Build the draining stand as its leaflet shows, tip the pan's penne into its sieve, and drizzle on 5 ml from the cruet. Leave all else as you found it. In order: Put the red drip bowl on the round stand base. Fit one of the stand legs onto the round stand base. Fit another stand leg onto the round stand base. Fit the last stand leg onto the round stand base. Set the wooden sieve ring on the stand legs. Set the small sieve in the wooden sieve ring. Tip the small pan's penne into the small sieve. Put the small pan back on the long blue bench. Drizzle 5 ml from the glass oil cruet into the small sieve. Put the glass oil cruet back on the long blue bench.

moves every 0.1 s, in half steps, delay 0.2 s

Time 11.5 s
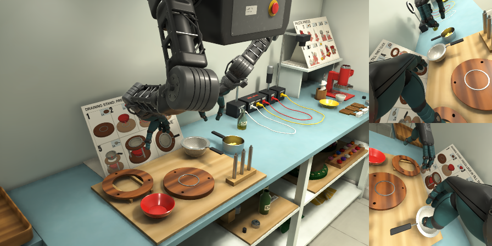C524 R528637567500600500400500495032t515523625i524570625m507570625r490540566e593561646 L477645530500600500462500408096t515526615i521380616m504380617r487379613e506564436

hold
hold
hold
hold
hold
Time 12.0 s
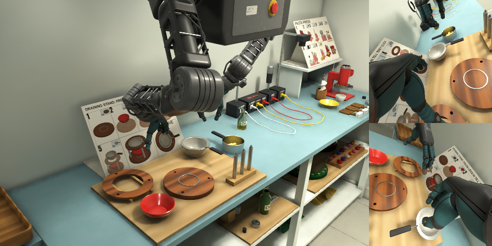C524 R527637567500600500400500494032t515523625i524570625m507570625r490540566e592561646 L477644530500600500463500407096t515526615i521380616m504380617r487379613e507564436

Le457490481
Le414480465
Le395474465
Le396472475
L500500502e396472485
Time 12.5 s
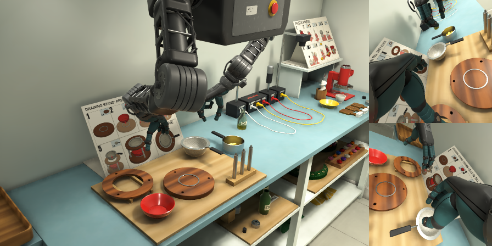C524 R527637567500600500400500494032t515523625i524570625m507570625r490540566e592561646 L477645530500600500463500407096t515526615i521380616m504380617r487379613e492561431

Le400472493
Le405472500
Le411472506
Le417474513
Le424476516
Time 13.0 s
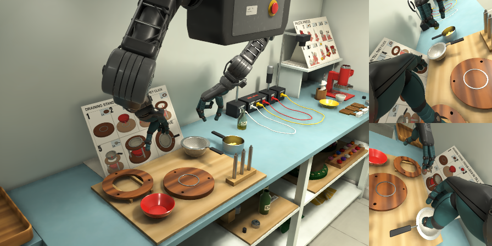C524 R527637567500600500400500494032t515523625i524570625m507570625r490540566e592561646 L477644530500600500463500407096t515526615i521380616m504380617r487379613e466554429

Le430478518
Le439480520
Le446482523
Le450482522
Le456484523
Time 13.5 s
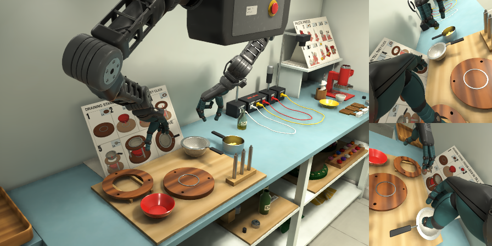C524 R527637567500600500400500494032t515523625i524570625m507570625r490540566e592561646 L477644530500600500463500407096t515526615i521380616m504380617r487379613e449548434

Le460486522
L500500502e464488523
Le468490522
Le470488519
Le474490519
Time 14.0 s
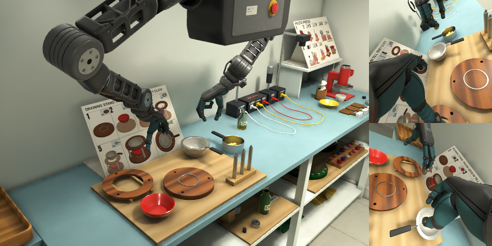C524 R527637567500600500400500494032t515523625i524570625m507570625r490540566e592561646 L477645530500600500463500407096t515526615i521380616m504380617r487379613e438544440

Le475490518
Le476490520
Le476490520
Le479492517
Le485494514
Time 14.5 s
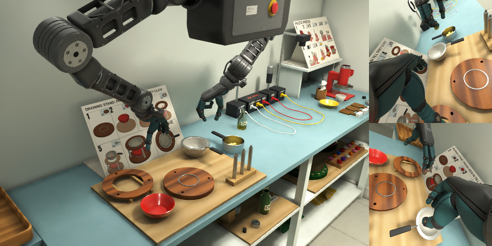C524 R527637567500600500400500494032t515523625i524570625m507570625r490540566e592561646 L477644530500600500463500407096t515526615i521380616m504380617r487379613e432542445

hold
hold
hold
hold
R511502495500502500500 L500504492
R524506488 L501512479500502500500
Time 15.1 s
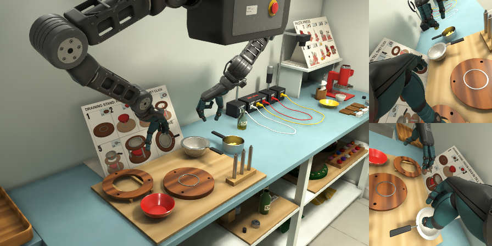C524 R527637567500600500400500494032t515523625i524570625m507570625r490540566e592561646 L477645530500600500463500407096t515526615i521380616m504380617r487379613e430541447

R545512475500506500500 L504522458500506500500
R562518467500510500500e557524464 L505532443500508500500
R581522458500510500500e570524455 L505540427500508500500
R586524457500510500500e575518452 L506544421502508500500
R581522458500510500500 L506542422501508498500
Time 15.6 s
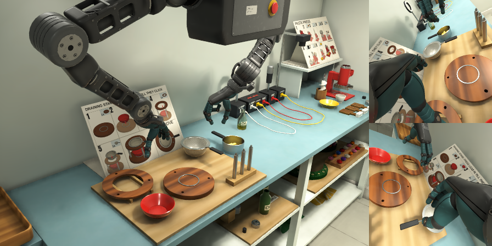C524 R541641560500600500400500500032t515523625i524570625m507570625r490540566e603565640 L478651518500600500458500409096t515526615i521380616m504380617r487379613e432539444

R577520459500510500500 L508540428500508498500
R568518466500510500500 L503538436500508500500
R562518467500508500500e541504464 L505538433500506500500
R557516472500508500500e539502464 L506538429500506500500
R546512477500506500500 L506536431500508500500
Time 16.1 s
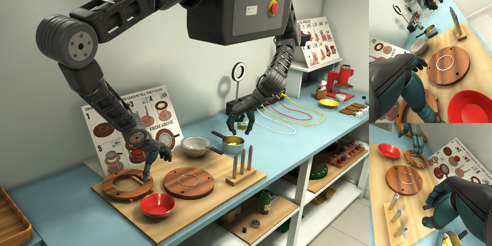C524 R561646550500600500400500509032t515523625i524570625m507570625r490540566e616568629 L479662499501600501452501413096t515526615i521380616m504380617r487379613e441539435

R527508485 L502534438500508500500e547506473
R513504493500502500500 L500524455
L503516469498502500500
L501508487
hold
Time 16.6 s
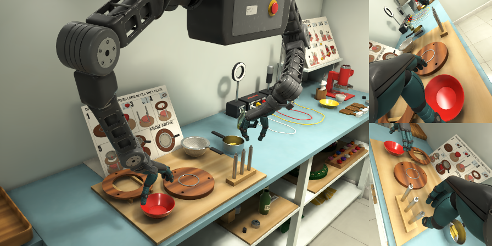C524 R568648546500600500401500512032t515523625i524570625m507570625r490540566e619568625 L480669484502600501447501415096t515526615i521380616m504380617r487379613e452541429

hold
hold
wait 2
L500510500
L500522500
L502536501500500502500
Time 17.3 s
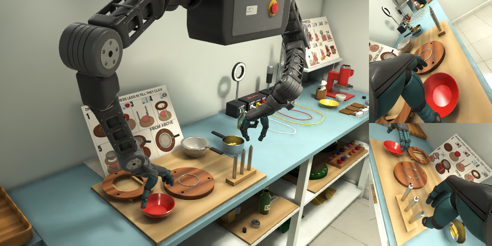C524 R568648546500600500401500512032t515523625i524570625m507570625r490540566e619568625 L480670484501600500447501415096t515526615i521380616m504380617r487379613e453542429

L504546501
R500500500 L504542501
L502528501
L500514500
hold
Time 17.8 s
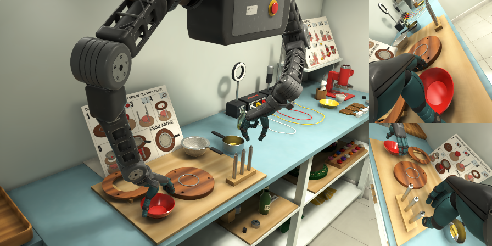C524 R568648547500600500401500512032t515523625i524570625m507570625r490540566e619568625 L481680484500600500447500415096t515526615i521380616m504380617r487379613e458550431

hold
hold
Lt500492505i500513508m500512508r500511508
Lt500488507i500514508
Li500516507m500513506r500512507
Lt500496502i500503501m500514502r500514503
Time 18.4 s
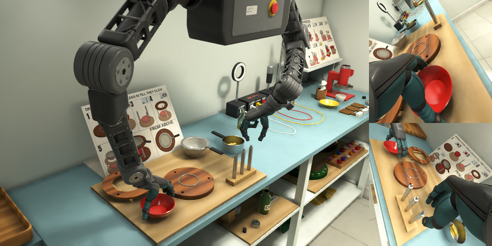C524 R568648546500600500401500512032t515523625i524570625m507570625r490540566e619568625 L481681484500600500447500415096t515520619i521389622m504388623r487387619e458551431

Lt500506496m500512501r500513501
Lm500506500r500511500
Lt500494502i500504501m500499500r500499500
Lt500483507i500506502m500501501r500497500
Lt500477508i500509503m500503501
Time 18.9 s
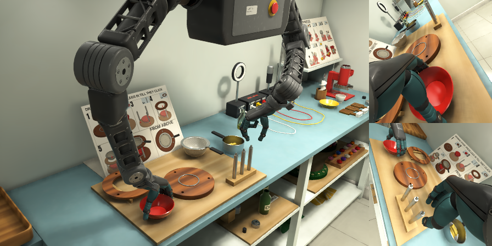C524 R568648546500600500401500512032t515523625i524570625m507570625r490540566e619568625 L481681484500600500447500415096t515525616i521391623m504401625r487403621e458551431

Li499509503m500505501
L502496501i499511503m500507500r500504501
L502484501t500484504r500505501
L503466505
L504446509t496487503i499513504m501509501r501505501
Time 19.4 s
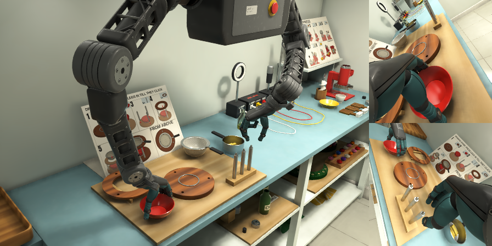C524 R568648547500600500401500512032t515523625i524570625m507570625r490540566e619568625 L481680484500600500447500415096t517516622i521391622m503397625r487399621e457549431

L517448527
L535468553t494488502i500515504
L544486572
L541494570
L540500565t496488502i499513504
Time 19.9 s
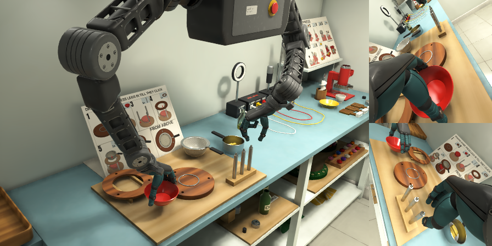C524 R568648546500600500401500512032t515523625i524570625m507570625r490540566e619568625 L486670492500600500447500415096t516516622i522391622m504397625r487399621e447546434

L545502570e480546546
L554502580
L558502583t496489502i499515504r501505501
L552502582
L542502566
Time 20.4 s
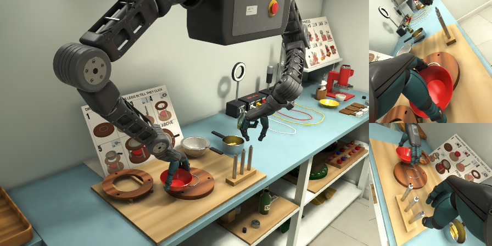C524 R568648546500600500401500512032t515523625i524570625m507570625r490540566e619568625 L498670512500600500447500415096t515515622i522390622m504397625r487399621e442559447

L529500545t497489502i499513504m501510501
L516500523
Li498514504
Li498516504
hold
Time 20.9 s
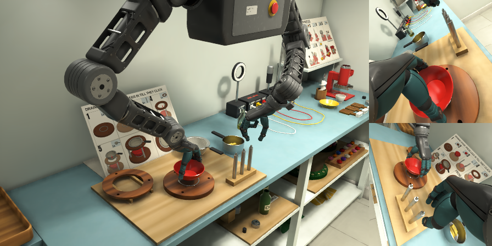C524 R568648546500600500401500512032t515523625i524570625m507570625r490540566e619568625 L507671525500600500447500415096t516515622i522391622m504397625r487399621e444567454

Li499514504
L500500500498500500500
L500504500496500501500
L500510502495500503500t497488502i498515504
L500516502495500503500
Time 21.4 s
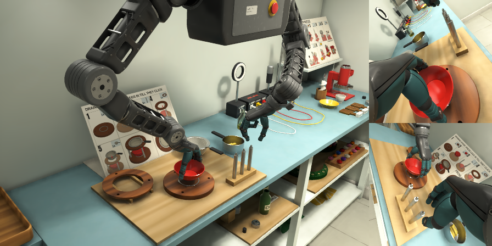C524 R568648546500600500401500512032t515523625i524570625m507570625r490540566e619568625 L507671525500600499447499415096t516516622i522391622m504397625r487399621e443567455

L500518500
L500518498
L500512500
hold
L500500500
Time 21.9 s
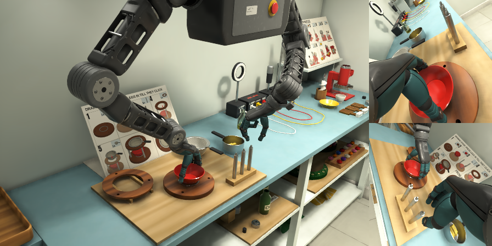C524 R568648546500600500401500512032t515523625i524570625m507570625r490540566e619568625 L507675524498600496447496415096t516515622i521391622m504397625r487399621e445569457

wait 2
Lt498494501i499507502m500505500r501503501
Lt499500500i500500501m500501500r500500501
Lt500502499i500498499m500498500r500498500
Lt500504498i500497498m500496500r500496500
Lt500506496i500491493m500485493r500483493
